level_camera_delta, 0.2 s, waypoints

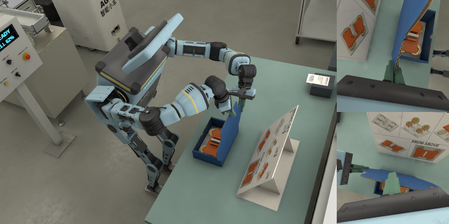R 119 1149 1003, 35 94 -2, -7 0 -100, 0. L 175 1271 1136, -21 90 -39, -88 0 47, 2. Base. Camera 1423, -12 73 67, 99 16 0

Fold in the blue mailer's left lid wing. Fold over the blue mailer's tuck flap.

R471504516 L501500500500500500498 B500500500
